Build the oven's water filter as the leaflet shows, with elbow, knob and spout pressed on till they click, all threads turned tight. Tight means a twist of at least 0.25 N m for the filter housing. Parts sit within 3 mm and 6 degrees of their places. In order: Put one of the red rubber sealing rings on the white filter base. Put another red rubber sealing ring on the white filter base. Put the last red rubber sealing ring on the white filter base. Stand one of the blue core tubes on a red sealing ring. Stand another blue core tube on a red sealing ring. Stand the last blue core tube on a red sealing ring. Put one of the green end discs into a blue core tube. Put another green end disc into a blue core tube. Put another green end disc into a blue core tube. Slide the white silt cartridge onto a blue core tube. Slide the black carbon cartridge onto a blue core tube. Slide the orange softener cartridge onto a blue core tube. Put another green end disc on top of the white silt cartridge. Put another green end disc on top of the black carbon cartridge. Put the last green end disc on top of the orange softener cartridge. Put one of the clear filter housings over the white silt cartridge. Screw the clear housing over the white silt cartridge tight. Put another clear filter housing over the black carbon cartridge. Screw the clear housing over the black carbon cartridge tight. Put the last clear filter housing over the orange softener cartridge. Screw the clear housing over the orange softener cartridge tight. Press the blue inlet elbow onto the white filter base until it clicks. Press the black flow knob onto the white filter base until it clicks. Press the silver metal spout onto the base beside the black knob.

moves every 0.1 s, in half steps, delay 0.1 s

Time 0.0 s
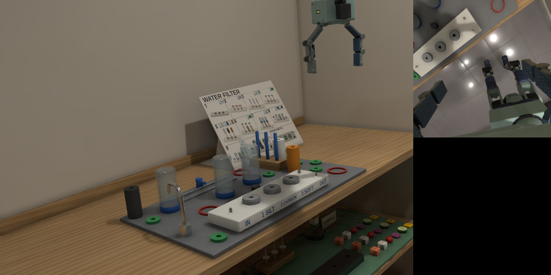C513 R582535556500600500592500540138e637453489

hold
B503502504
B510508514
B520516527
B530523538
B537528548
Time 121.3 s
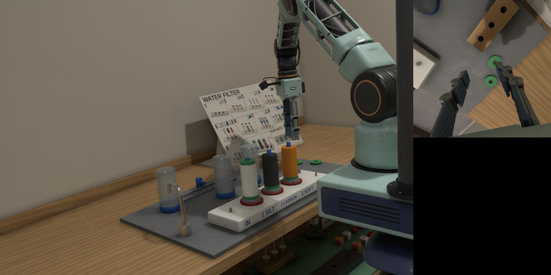C513 R564595631500600499485501599055e562489552

R512550532
R504534514
R499516504
hold
hold
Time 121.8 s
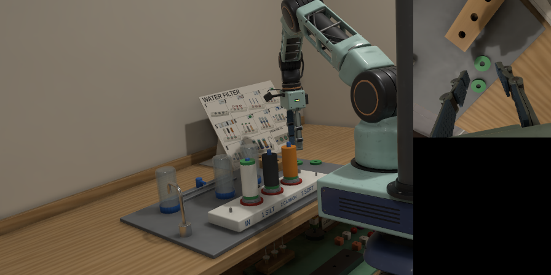C513 R566603636500600500485500599055e563495557

hold
R500518500
R500540500
R500554500e491526513
R500554500
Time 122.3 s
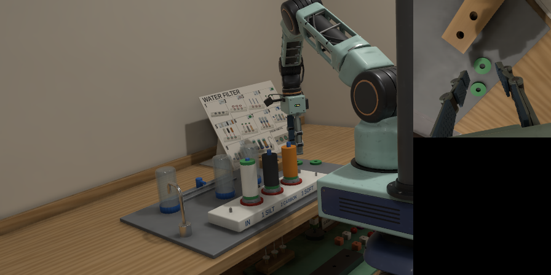C513 R566610636500600500485500599055e563499559

R499544499
R500530500
R500514500
R500504500
hold
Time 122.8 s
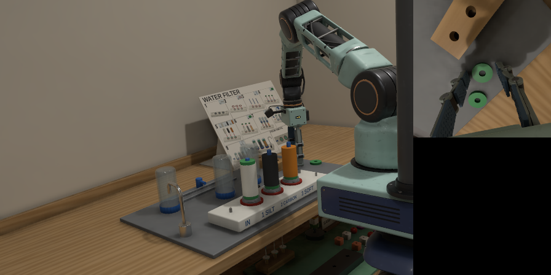C513 R566617636500600500485500599055e562502560

R500500500500500500476
hold
hold
hold
hold
hold
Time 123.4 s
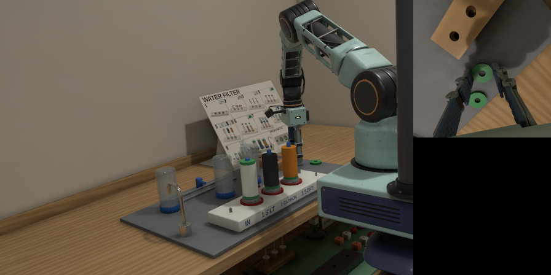C513 R566617636500600500485500599039e562502560

hold
R500500500500500500490
hold
hold
hold
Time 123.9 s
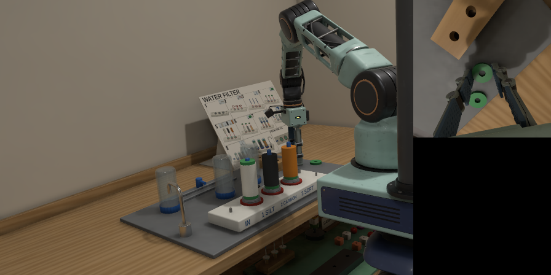C513 R566617636500600500485500599038e562502560

hold
R499474499
R497446495
R493418483
R490404469
R482404452
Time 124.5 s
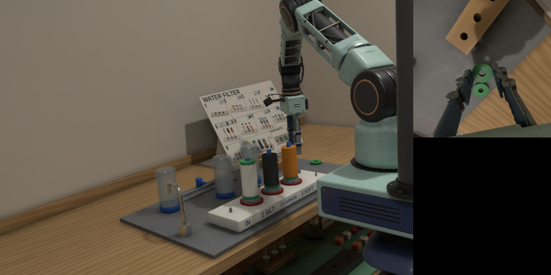C513 R564601632500600501485499599038e562491554

R475410435e487426430
R470420417e487426419
R463432403e492426413
R460446395e499430408
R458456388e506438406
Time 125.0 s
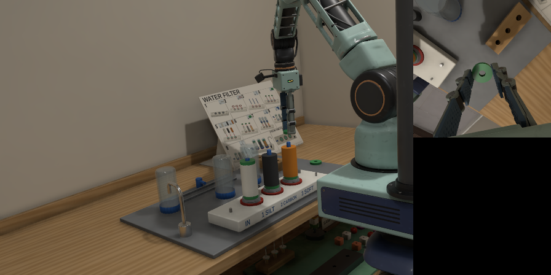C513 R556581609500600501485499599038e560470531

R455464382497500500500e513446404
R453470378
R453478381
R453482381
R453486381
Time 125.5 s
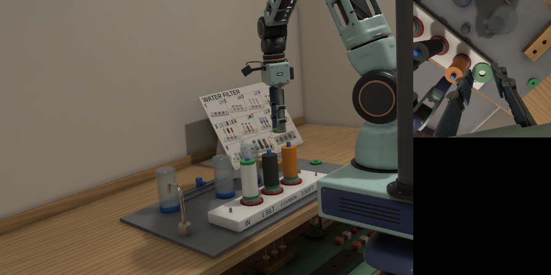C513 R543573577500600501485499599038e568457505

R455490382
R461502396
R467514414
R479522449
R489522474
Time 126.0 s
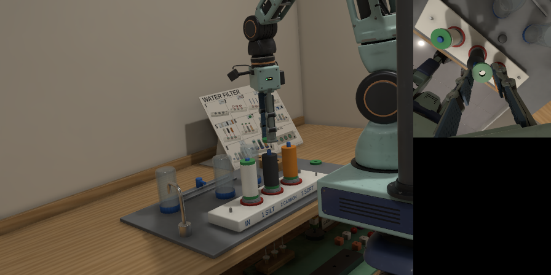C513 R534574552500600501485500599038e576454494

R495516490
hold
hold
hold
R500502500
R500506500
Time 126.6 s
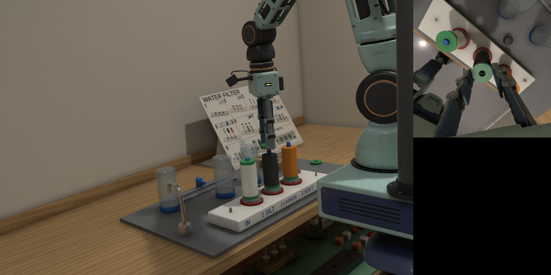C513 R533577551500600500485500599038e575454495

R500508500
R499510501
R500510500
R500510500
R500510500
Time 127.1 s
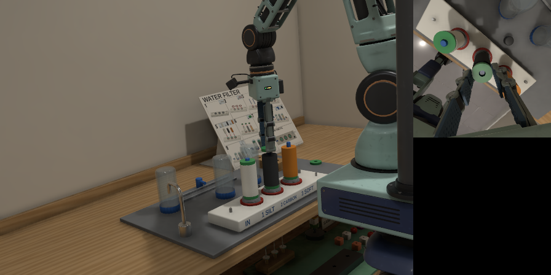C513 R533579551500600500485500599038e574454496

R500510500
R500508500
R501508499
R501508499
R500504500
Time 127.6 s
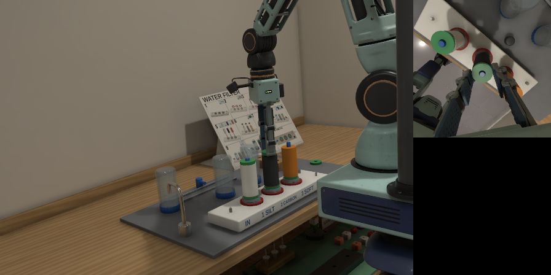C513 R533582551500600500485500599038e572455496

hold
hold
hold
R500500500500500500513
hold
hold
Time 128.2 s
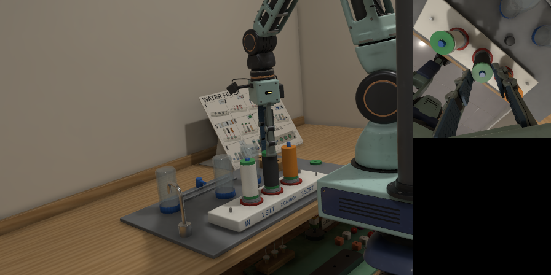C513 R533582551500600500485500599052e572455496

hold
R501488501
R503470505
R511460521
R525462544
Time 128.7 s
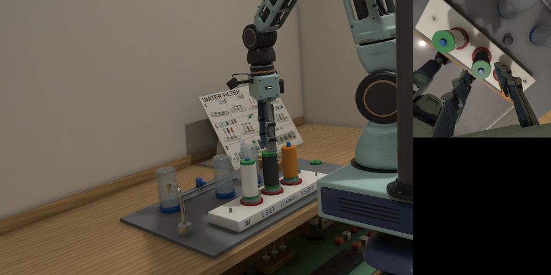C513 R534576553500600500485500599051e575454495

R541472571
R556486593
R563500607
R566510609
R564516608501500499503
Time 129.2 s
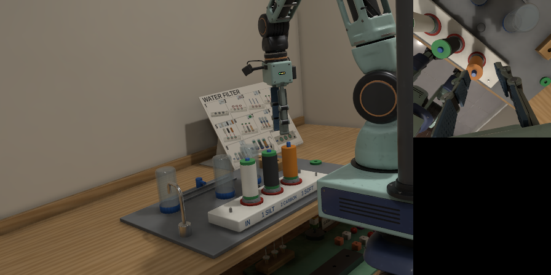C513 R549573578500600499485501599051e570457506

R564518608e465532576
R564522608
R561528605
R561532603
R561538603
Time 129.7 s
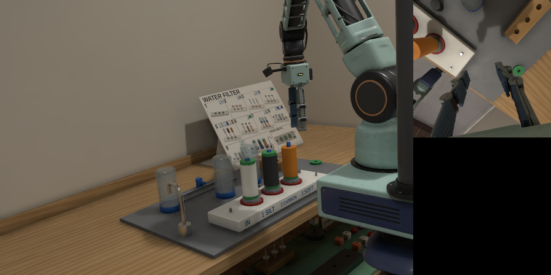C513 R566580607500600499485501599054e564469530

R560548601
R554558596
R544566580e511570574
R530570556e506560556
R518564534
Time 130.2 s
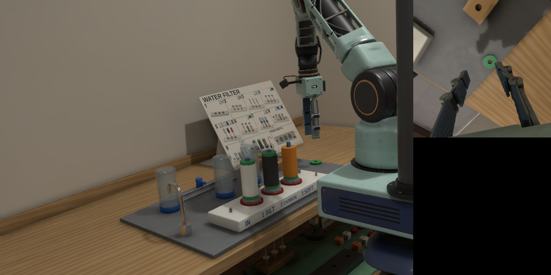C513 R580596629500600499485501599054e568487552

R508546515
R502528504
R497512500
hold
hold
